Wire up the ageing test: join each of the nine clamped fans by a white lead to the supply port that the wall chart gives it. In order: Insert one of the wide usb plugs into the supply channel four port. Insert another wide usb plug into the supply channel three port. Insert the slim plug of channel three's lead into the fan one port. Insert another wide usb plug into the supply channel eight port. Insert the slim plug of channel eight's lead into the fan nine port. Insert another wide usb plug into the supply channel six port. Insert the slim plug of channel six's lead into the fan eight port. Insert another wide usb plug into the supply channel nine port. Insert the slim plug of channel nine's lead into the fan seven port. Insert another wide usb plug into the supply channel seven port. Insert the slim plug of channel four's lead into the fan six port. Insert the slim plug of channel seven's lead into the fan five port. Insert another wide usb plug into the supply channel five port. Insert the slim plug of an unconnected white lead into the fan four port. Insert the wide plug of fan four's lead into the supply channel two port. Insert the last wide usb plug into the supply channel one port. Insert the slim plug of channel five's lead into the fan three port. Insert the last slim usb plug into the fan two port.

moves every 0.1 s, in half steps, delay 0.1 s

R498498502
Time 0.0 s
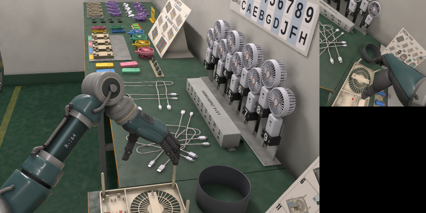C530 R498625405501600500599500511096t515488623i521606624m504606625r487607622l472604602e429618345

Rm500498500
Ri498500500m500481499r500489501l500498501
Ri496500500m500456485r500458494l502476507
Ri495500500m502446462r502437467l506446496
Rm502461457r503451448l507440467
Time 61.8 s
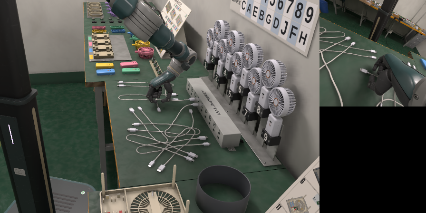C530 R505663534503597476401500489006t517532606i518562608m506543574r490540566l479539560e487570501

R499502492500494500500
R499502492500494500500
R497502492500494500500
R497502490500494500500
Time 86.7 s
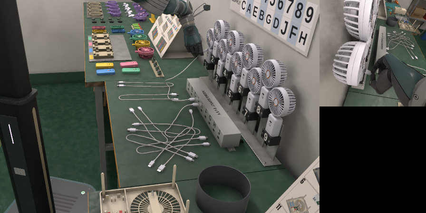C530 R553632598541590514502514401000t515538607i519551609m507545563r490544555l478542550e495562548

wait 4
R496498498
R494498498
R492498497
R492498497
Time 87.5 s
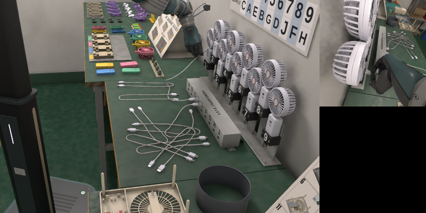C530 R552632598541590514502514401000t516538607i519551609m507545563r490544555l478542550e495562548

R490498495500500502500
R486500495498502504500
R482500494498502506500
R476502494498500506500
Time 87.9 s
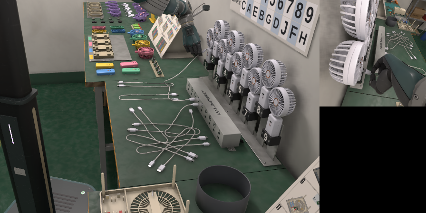C530 R551632598540591513501513401000t516538607i519551609m507545563r490544555l478542550e495562547

R474502494497500508500
R472502494497502508500
R472502494495502508500
R474504494495500508500
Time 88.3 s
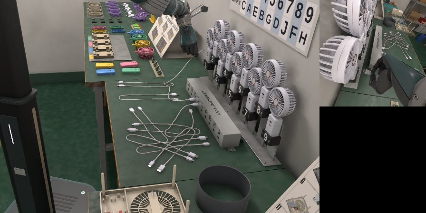C530 R546633597535593511500511401000t516538607i519551609m507545563r490544555l478542550e495563546

R474504494497500508500
R474502494497502508500
R475502492497502508500
R473504492497502508500
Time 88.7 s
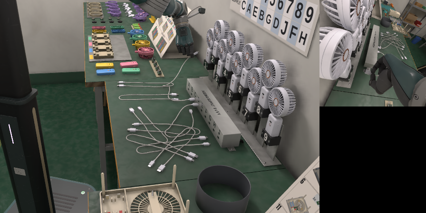C530 R541634596530595508499509400000t516538607i519551609m507545563r490544555l478542550e495563546

R475502492495502508500
R474502494495500508500
R478502496498500506500
R484502497500500504500
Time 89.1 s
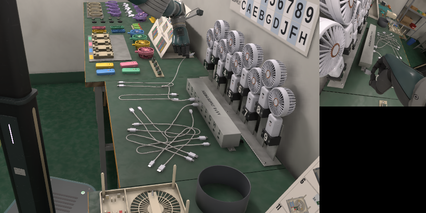C530 R535635595524597505497506400000t516538607i519551609m507545563r490544555l478542550e495564545

hold
hold
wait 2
R496498498
hold
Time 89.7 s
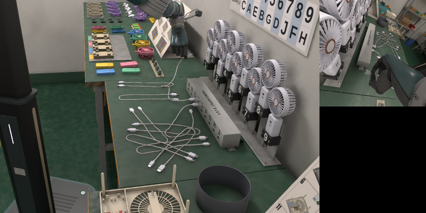C530 R534636594522597505497505400000t516538607i519551609m507545563r490544555l478542550e495564545

hold
hold
hold
hold
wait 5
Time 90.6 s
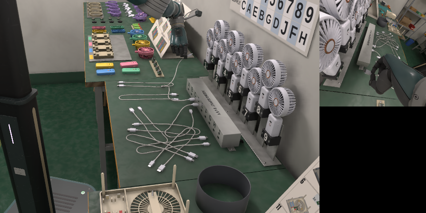C530 R534636594522597505497505400000t516538607i519551609m507545563r490544555l478542550e495564545

hold
hold
hold
hold
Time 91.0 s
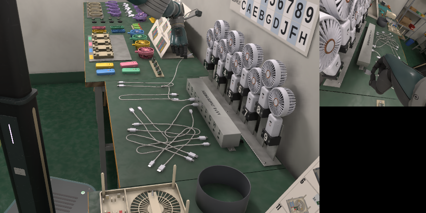C530 R534636594522597505497505400000t516538607i519551609m507545563r490544555l478542550e495564545

hold
hold
hold
hold
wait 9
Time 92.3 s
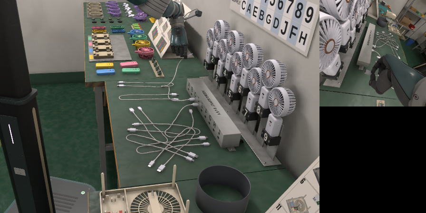C530 R534636594522597505497505400000t516538607i519551609m507545563r490544555l478542550e495564545

hold
hold
hold
hold
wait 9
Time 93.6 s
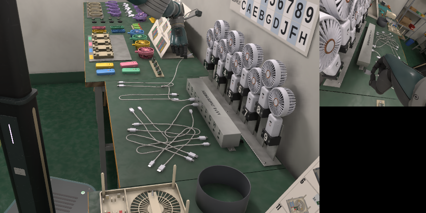C530 R534636594522597505497505400000t516538607i519551609m507545563r490544555l478542550e495564545

hold
hold
hold
hold
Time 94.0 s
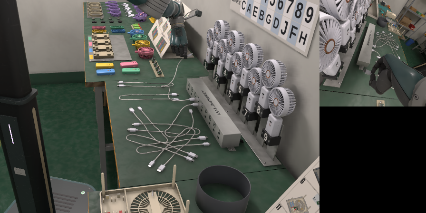C530 R534636594522597505497505400000t516538607i519551609m507545563r490544555l478542550e495564545

hold
hold
hold
hold
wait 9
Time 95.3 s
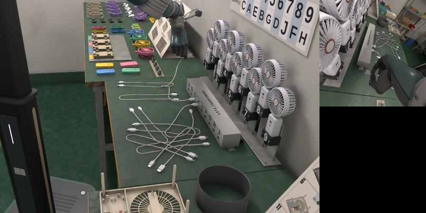C530 R534636594522597505497505400000t516538607i519551609m507545563r490544555l478542550e495564545

hold
hold
hold
hold
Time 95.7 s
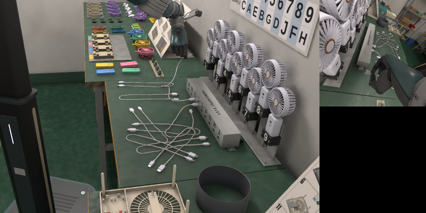C530 R534636594522597505497505400000t516538607i519551609m507545563r490544555l478542550e495564545

hold
hold
hold
hold
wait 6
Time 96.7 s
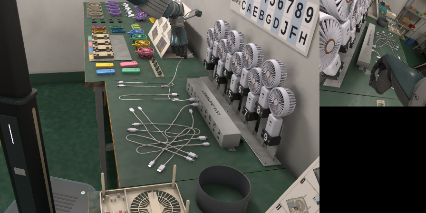C530 R534636594522597505497505400000t516538607i519551609m507545563r490544555l478542550e495564545

hold
hold
hold
hold
